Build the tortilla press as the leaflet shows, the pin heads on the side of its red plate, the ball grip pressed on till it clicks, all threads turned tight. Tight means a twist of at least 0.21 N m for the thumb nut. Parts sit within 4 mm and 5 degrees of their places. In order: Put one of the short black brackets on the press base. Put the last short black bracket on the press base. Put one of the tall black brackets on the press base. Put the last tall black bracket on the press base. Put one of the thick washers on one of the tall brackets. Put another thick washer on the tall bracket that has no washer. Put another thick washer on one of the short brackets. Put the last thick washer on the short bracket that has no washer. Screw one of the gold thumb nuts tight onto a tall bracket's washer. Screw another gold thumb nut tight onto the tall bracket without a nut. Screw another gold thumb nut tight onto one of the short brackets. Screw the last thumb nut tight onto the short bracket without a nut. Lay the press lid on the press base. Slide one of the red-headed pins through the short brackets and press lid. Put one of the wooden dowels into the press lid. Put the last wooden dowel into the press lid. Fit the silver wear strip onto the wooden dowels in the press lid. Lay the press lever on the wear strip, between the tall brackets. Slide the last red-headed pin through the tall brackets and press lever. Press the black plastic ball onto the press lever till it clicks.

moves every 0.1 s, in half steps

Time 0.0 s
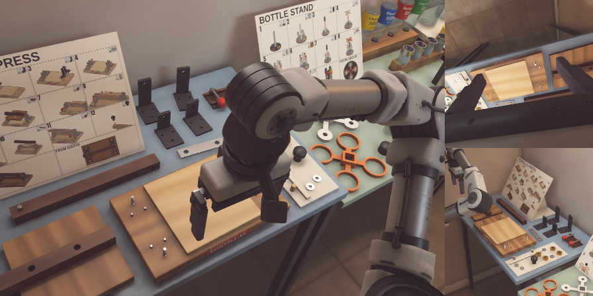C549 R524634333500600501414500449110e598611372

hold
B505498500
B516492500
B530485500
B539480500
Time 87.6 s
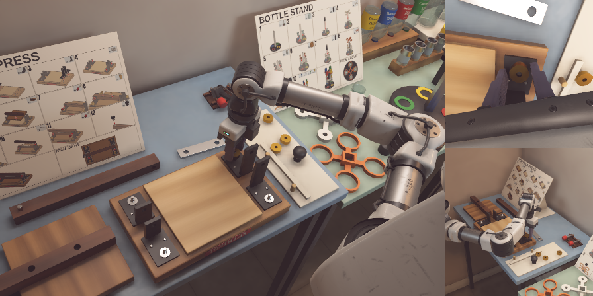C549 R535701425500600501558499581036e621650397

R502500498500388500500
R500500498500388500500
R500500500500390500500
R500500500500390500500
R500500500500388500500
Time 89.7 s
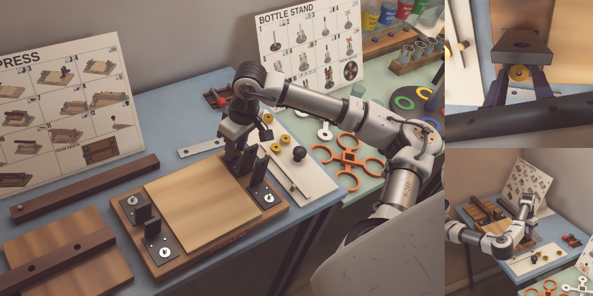C549 R535701425500600501434500425028e621654397

hold
hold
R500500500500508500500
R500502500500548500490
R500502500500590500500
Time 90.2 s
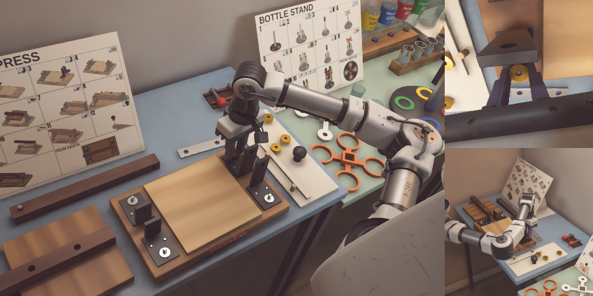C549 R535701425500600501423500436027e621654397

R500502502500608500500e500502502
R500502502500610500500
R500502502500610500500
R500502502500612500500
R500502500500612500500
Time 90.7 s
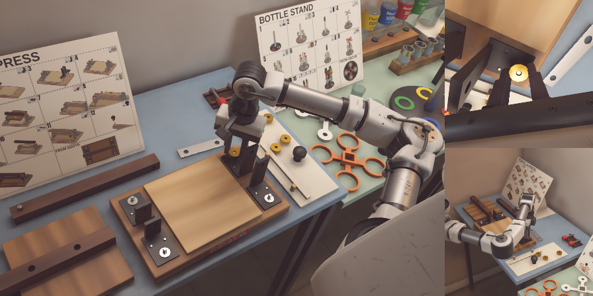C549 R535701425500600500410500544027e621653397

R500502500502612500500e500500500
R500502500500612500500
R500502502500612502500
R500502500500612500500
R500502500500610500500
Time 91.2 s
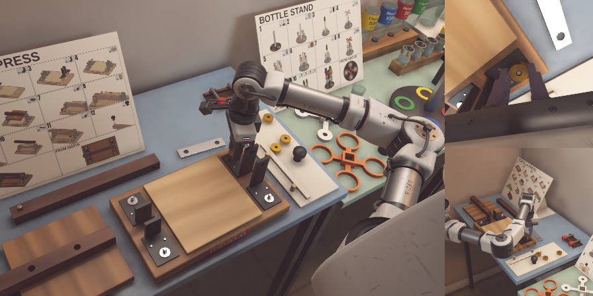C549 R535701425500600500484499599027e621652397

R500502500502610500500
R500502500500612500500
R500502500500612500500
R500502500500612500500e500500500
R500502500500612500500
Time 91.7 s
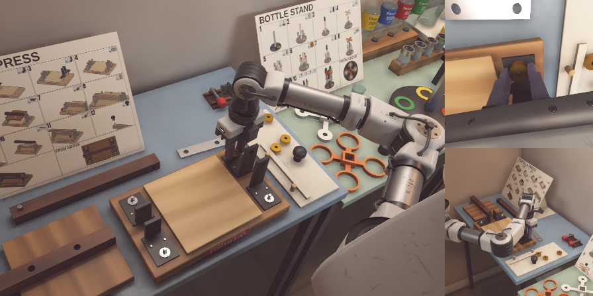C549 R535701425499600501578500563027e621650397

R500502500500612500500
R500502500500610500500
R500502500500610500500
R500502500500612500500
R500502500500612500500
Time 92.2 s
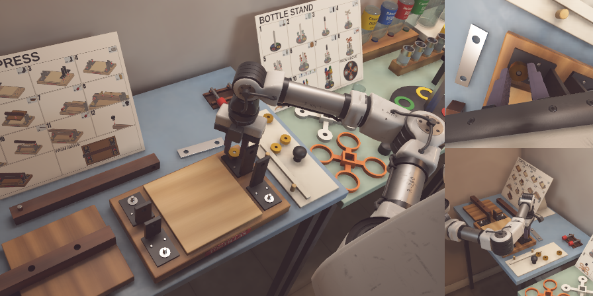C549 R535701425500600501589501454027e621648397

R500502500500612500500
R500502500500612500500e498496500
R500502500500612500500
R500502500500604500500
R500502500500564500500
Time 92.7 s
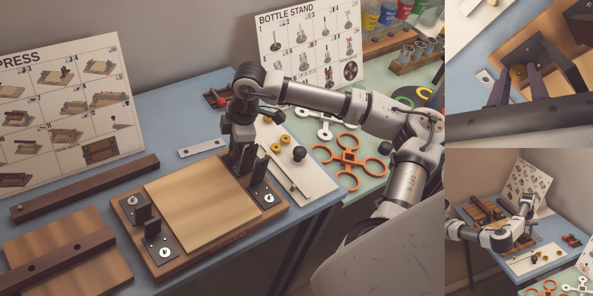C549 R535701425500600501510501401027e621645396

R500502500500522500500
hold
hold
R500502500500498500510
R500502500500498500509
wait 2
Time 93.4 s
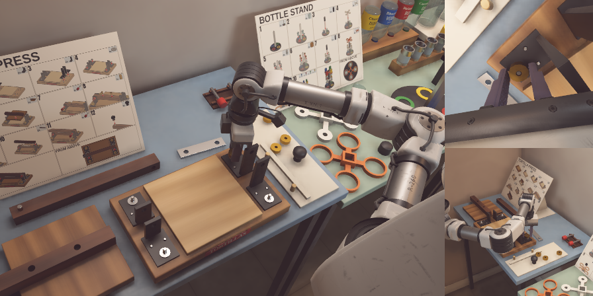C549 R535701425500600501506501400036e621645396

hold
hold
R500498500500492500500
R500500500500454500500
R500500500500412500500
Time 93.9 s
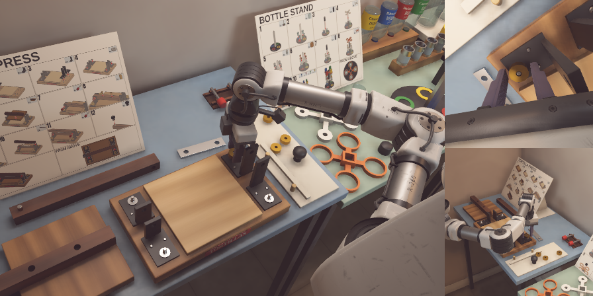C549 R535701425500600501530501405036e621645396

R500500500500392500500e504516500
R500500500500388500500
R500500500500388500500
R500500500500388500500
R500500500500390500500
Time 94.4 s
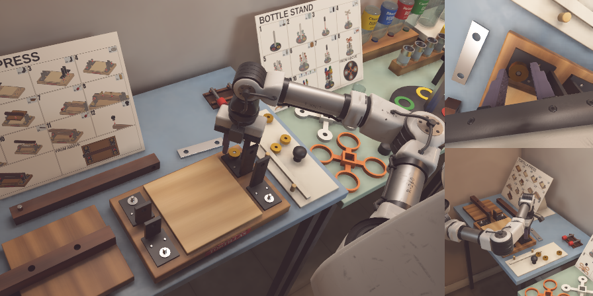C549 R535701425500600501598500479036e621648397

R500500502500390500500e502512500
R500500500500388500500
R500500500500388500500
R500500500500388500500
R500500500500388500500
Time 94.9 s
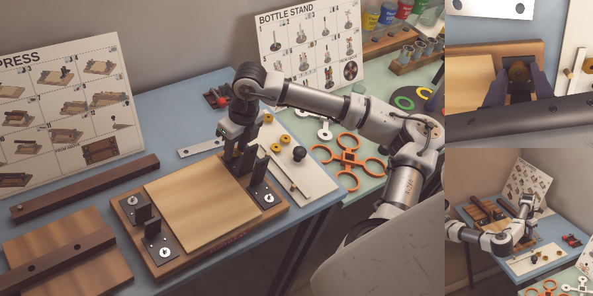C549 R535701425500600501566500575036e621650397

R500500500500390500500e502512500
R500500500500390500500
R500500500500388500500
R500500500500388500500
R500500500500388500500
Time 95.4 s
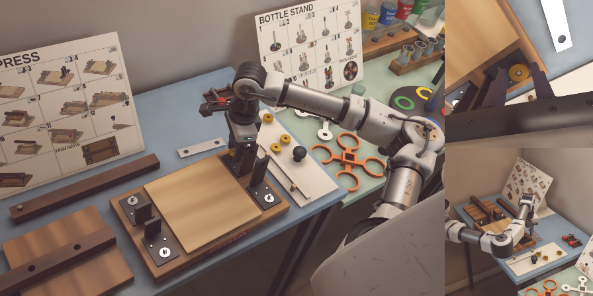C549 R535701425500600501467499594036e621652397

R500500500500388500500e502512500
R500500500500390500500
R500500500500390500500
R500500500500388500500
R500500500500388500500
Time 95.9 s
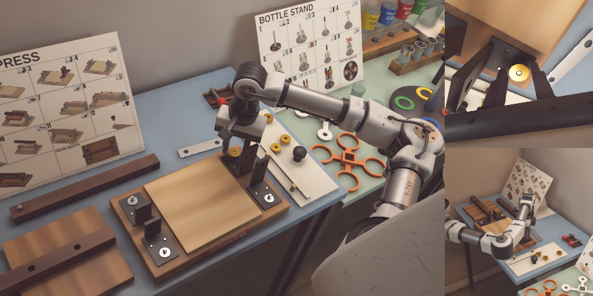C549 R535701425499600501402499518036e621653397

R500500500500388500500e500510500
R500500500500388500500
R500500500500390500500
R500500500500398498500
R500500500500436498500
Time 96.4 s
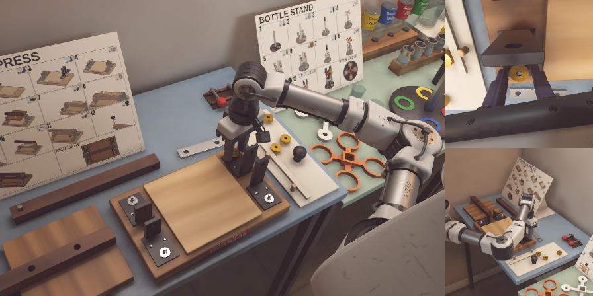C549 R535701425500600501427500432036e621654397

R500500500500476500500
hold
hold
R500500500500502500485
hold
hold
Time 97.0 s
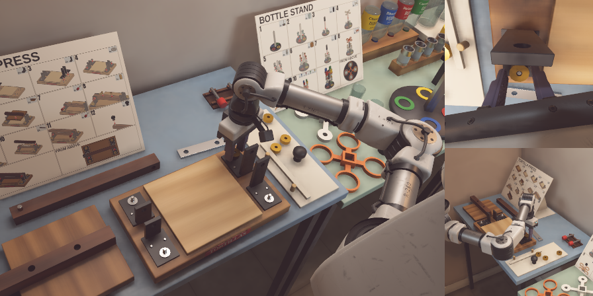C549 R535701425500600501434500425036e621654397

hold
hold
hold
R500500502500508500500
R500500502500546500500
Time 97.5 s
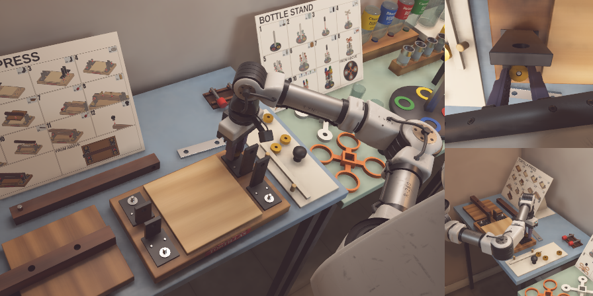C549 R535701425500600501432500427027e621654397

R500500502500588500490
R500502502500608500500e500500502
R500502502500614500500
R500502502500614500500
R500502502500612500500
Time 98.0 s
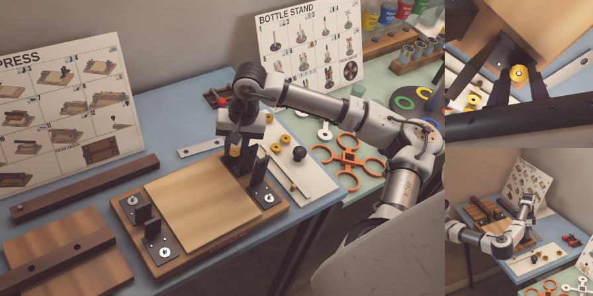C549 R535701425500600501401499513027e621653397

R500502502500612500500e500498500
R500502502500614500500
R500502502500614500500
R500502502500614500500e500498500
R500502502500612500500
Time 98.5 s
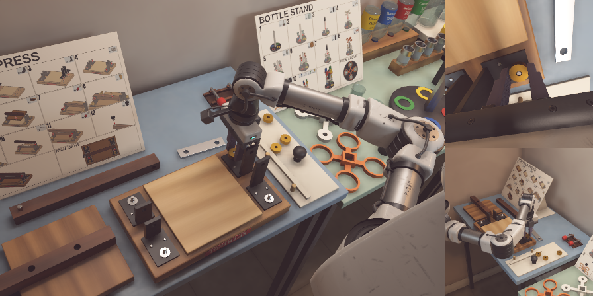C549 R535701425499600501453499588027e621652397

R500502502500612500500
R500502500500612500500
R500502500500612500500e500498500
R500502500500612500500
R500502500500612500500
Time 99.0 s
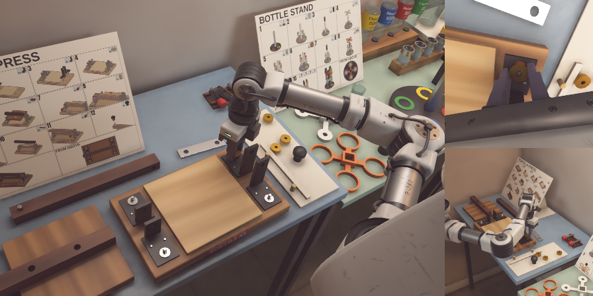C549 R535701425500600501563500578027e621651397

R500502500500612500500
R500502500500612500500
R500502500500612500500e500498500
R500502500500612500500
R500502500500610500500
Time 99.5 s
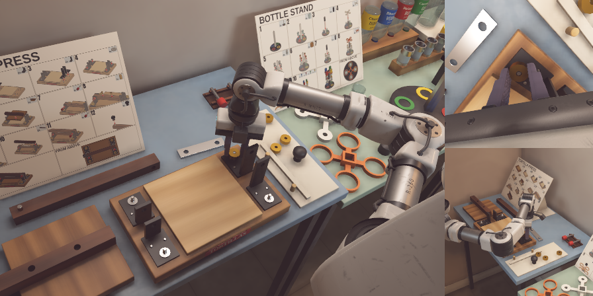C549 R535701425500600501599500483027e621649397

R500502500500610500500
R500502500500612500500
R500502500500612500500e500496500
R500502500500612500500
R500502500500604500500
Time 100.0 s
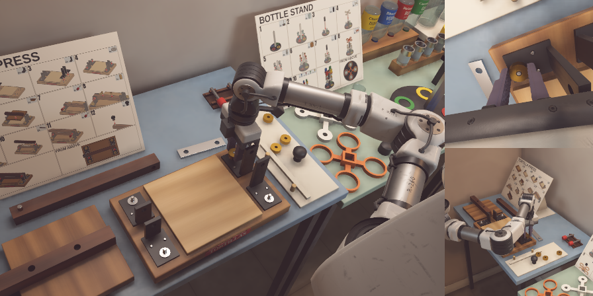C549 R535701425500600501534501406027e621646397

R500502502500564500500
R500502502500522500500
hold
hold
R500502502500500500510
R500502502500500500509
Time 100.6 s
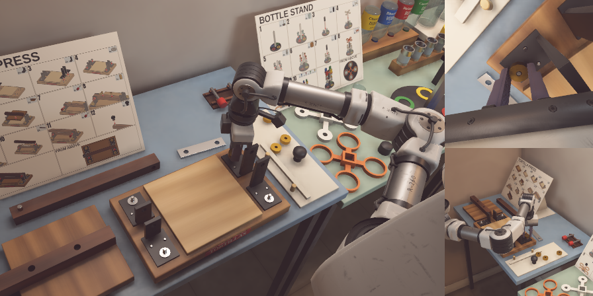C549 R535701425500600501506501400027e621645397

hold
hold
R500500500500492500500
R500498498500452500500
R498498500500410500500
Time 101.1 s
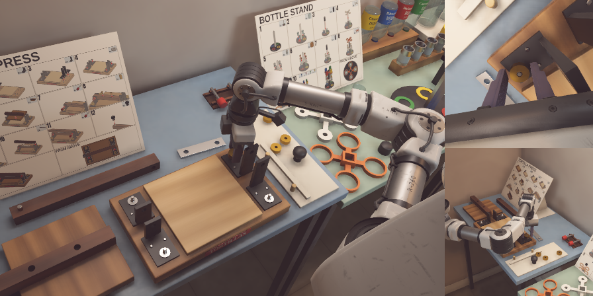C549 R535701425500600501513501401036e621646397

R498500500500392500500e498514502
R500500500500390500500
R500500500500388500500
R500500500500388500500
R500500500500388500500
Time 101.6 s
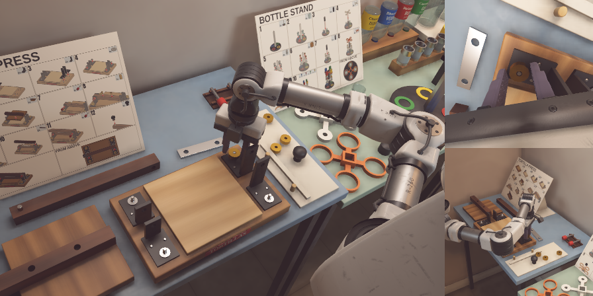C549 R535701425500600501591500459036e621648397

R500500500500390500500e502512500
R500500500500390500500
R500500500500388500500
R500500500500388500500
R500500500500388500500
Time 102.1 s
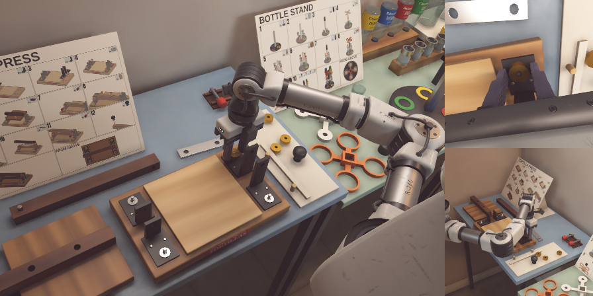C549 R535701425500600501574500567036e621650397

R500500500500388500500
R500500500500390500500e502514500
R500500500500390500500
R500502500500388500500
R500502500500388500500
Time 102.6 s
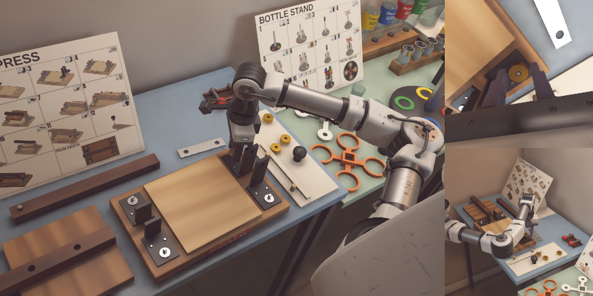C549 R535701425500600501478499598036e621652397

R500500500500388500500
R500500500500388500500
R500500500500390500500e500512502
R500500500500390500500
R500500500500388500500
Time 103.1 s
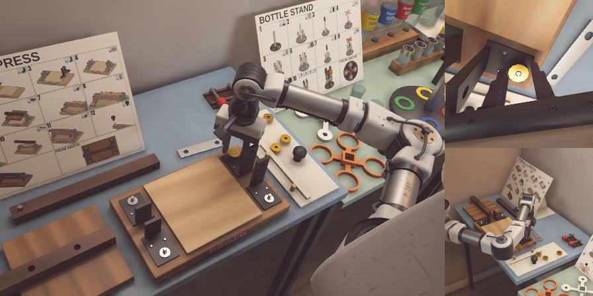C549 R535701425499600501408499539036e621654397

R500500500500388500500
R500500500500388500500
R500500500500388498500
R500500500500396498500
R500500500500436500500e502506500
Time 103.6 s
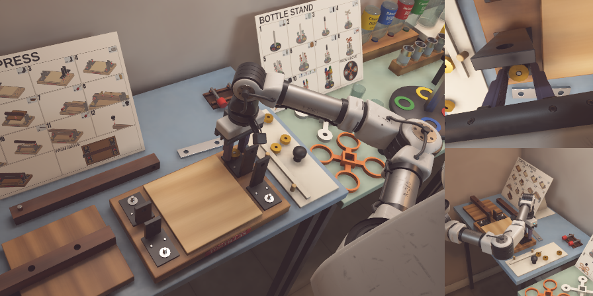C549 R535701425500600501427500432036e621654397

hold
R500500500500498500500
hold
R500500500500500500464
hold
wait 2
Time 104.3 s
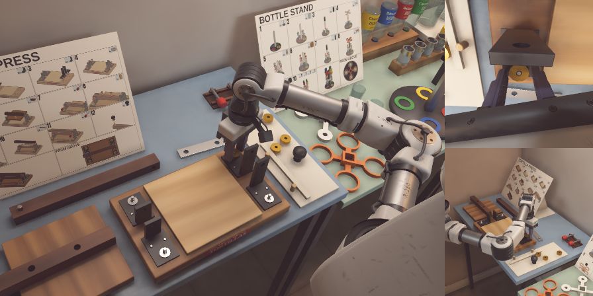C549 R535701425500600501434500425036e621655397

hold
hold
R502500500500508500500
R502500500500548500500
R502500500500592500500
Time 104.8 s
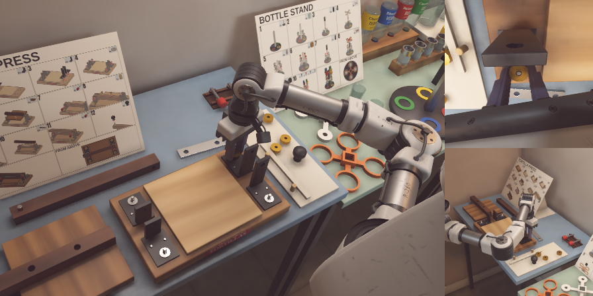C549 R535701425499600501423500436027e621654397

R500500500500612500500
R500500500500616500500e498500502
R500500500500614500500
R500500500500614500500
R500500500500616500500
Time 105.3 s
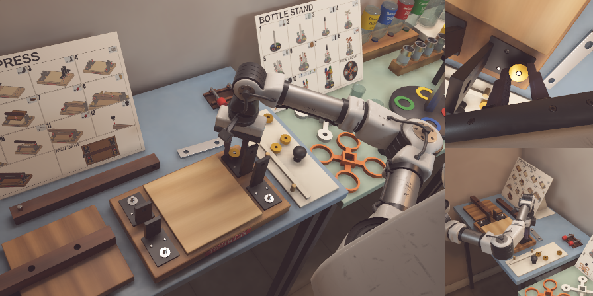C549 R535701425500600501407499537027e621653397

R500500500500616500500
R500500500500614500500e500498500
R500500500500614500500
R500500500500614500500
R500500500500614500500
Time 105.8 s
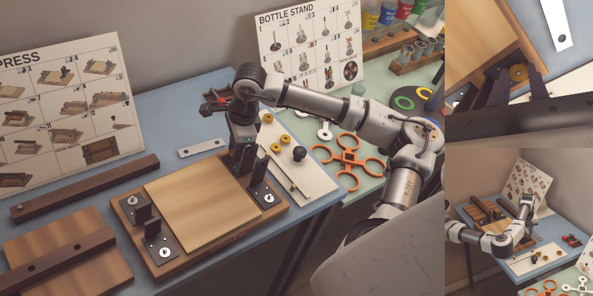C549 R535701425500600501490499599027e621652397

R500500500500616500500e500498500
R500500500500616500500
R498500502500614500500
R498500502500614500500
R500500502502616500500e500496500
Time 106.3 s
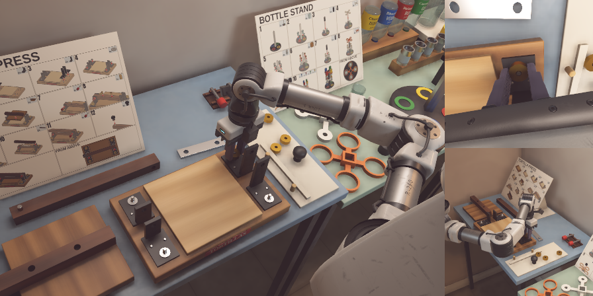C549 R535701425500600501577500564027e621650397

R500500502502616500500
R500500502500614500500
R500500502500612500500
R500500502502594500500
R500500502502574500500
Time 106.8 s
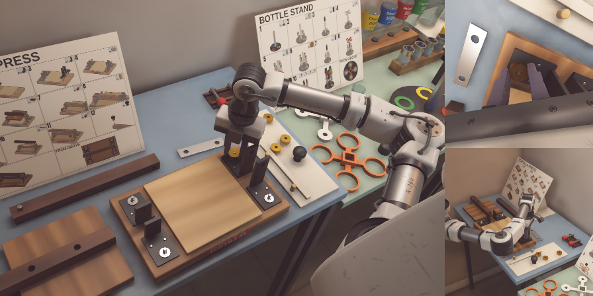C549 R535702425500600501591501458027e621648397

R500500502500566500500e500500500
R500500502500562500500
R500500502500540500500
hold
R500500500500506500500
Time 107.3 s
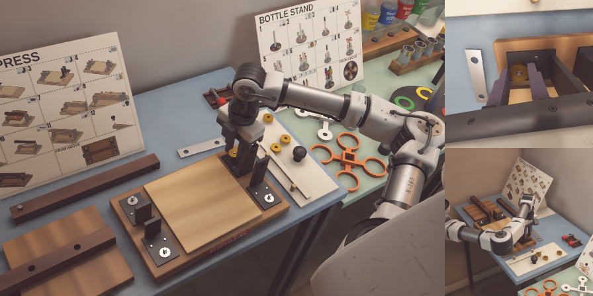C549 R535702425500600501567501426027e621648397

hold
R500500500500504500515
hold
hold
hold
hold
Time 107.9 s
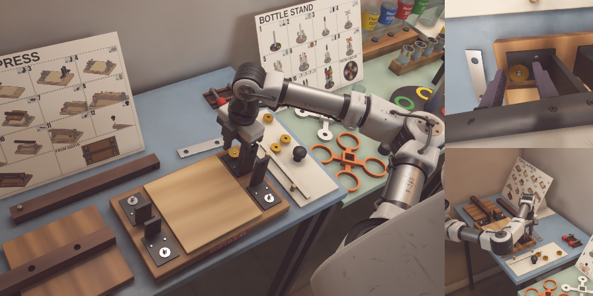C549 R535702425500600501566501425042e621648397

hold
R500498502
R504482506500496500500
R510468518500488500500
R527476548500466500500
R545492577500444500500
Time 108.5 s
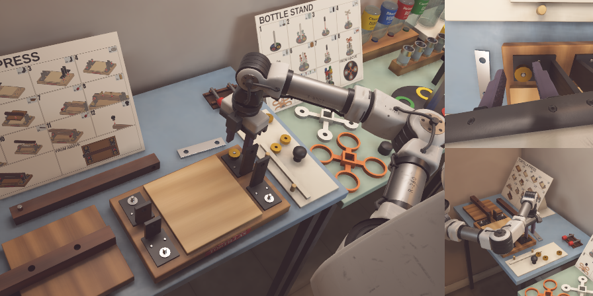C549 R538697430500600501575501434042e622646396

R555506589500434500500
R557512591500432500500
R557514593502432500500
R555514593502432500500
R553516587502434500500
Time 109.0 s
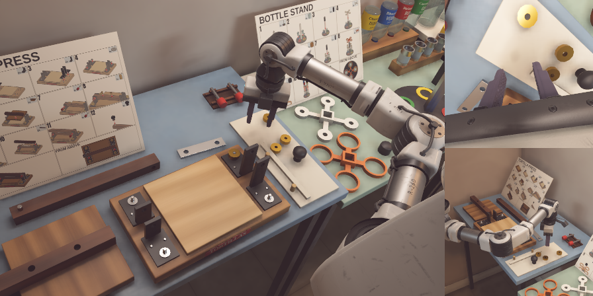C549 R553699455499600500600501491042e622649396

R547520579502440500500
R533522556502458500500
R520520534502474498500
R508512516
R502504504500496500500
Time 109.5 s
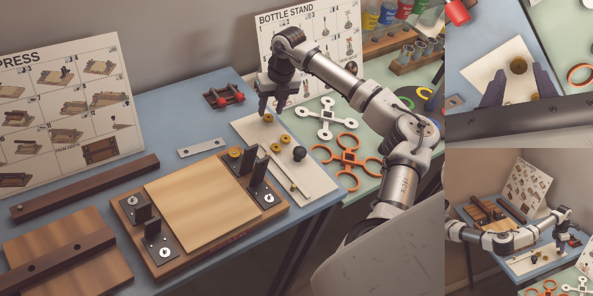C549 R561704468500600501597500526042e619651398

R500502500
hold
R500502500
R500512500
R500522500
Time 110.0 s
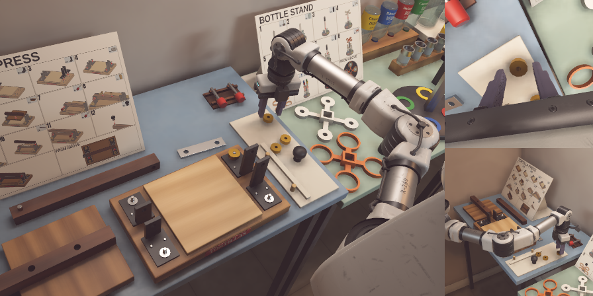C549 R561705469499600501597500526042e619652398

R498524500
R500518498
R500510498
hold
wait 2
R500500500500500500479
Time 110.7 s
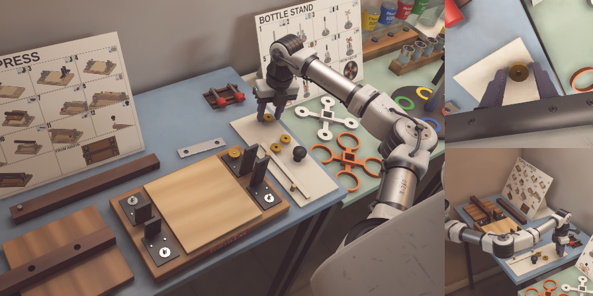C549 R561709468499600501597500526042e619654398

hold
hold
hold
hold
hold
R502486496500496500500
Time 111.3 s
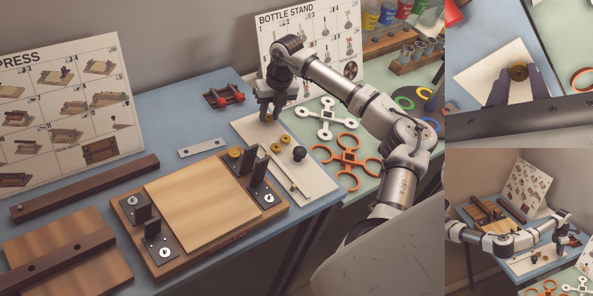C549 R561709468499600501597500526029e619654398

R508464488500490500490
R526452464500472500500e542484475
R551456431500448500500e575490455
R565464407500432500500
R567470397500426500500
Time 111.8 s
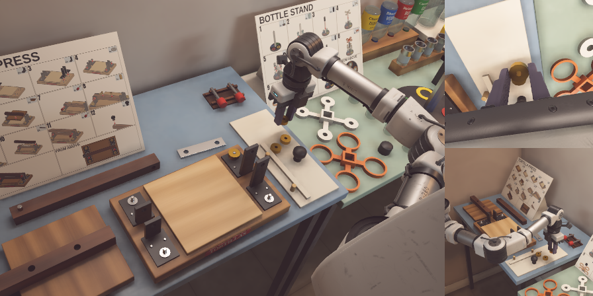C549 R570699455500600502581499558029e633650389

R559476391498426500500
R543478385496426500500
R518480380498426498500
R486486380498424498500e537510454
R457490387498424500500
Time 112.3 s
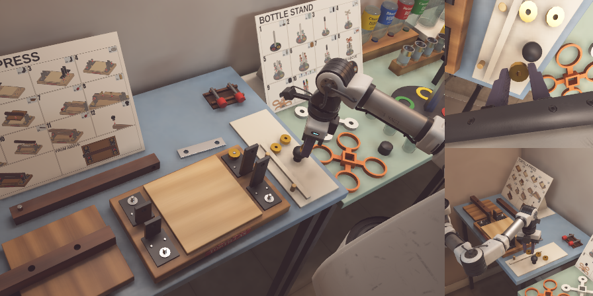C549 R578694423500600502524497597029e651649370

R433496397496426500500
R421500403498428500500
R417504409498428500500
R429508425498438500500
R451516447498458500500
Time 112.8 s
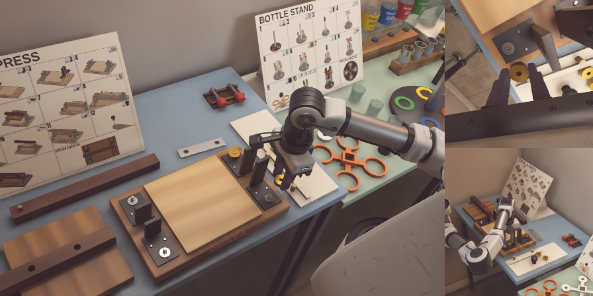C549 R561694400501600502464499593029e646650377

R472516470498476502500
R488508488
R496502498500498500500
hold
hold
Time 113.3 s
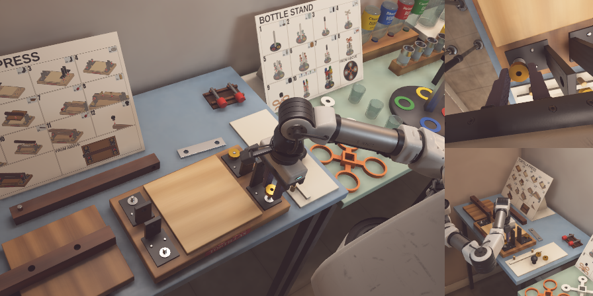C549 R555696395500600501450499587029e644652379

R500504500
R500510500
R500512502
R500510500
R500510500
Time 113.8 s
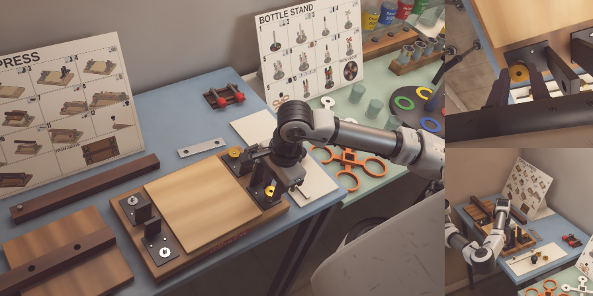C549 R555699395500600501450499587029e644653379

R500512500
R500512500
R500508500500508500500
R500504500500546500500
R500504500500588500500
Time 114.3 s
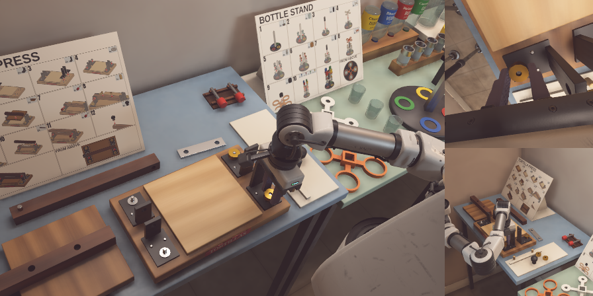C549 R556701395500600501463499593029e644653379

R500504500500608500500e502490498
R500504500500610500500
R500504500500612500500
R500504500500612500500e502490498
R500504500500612500500
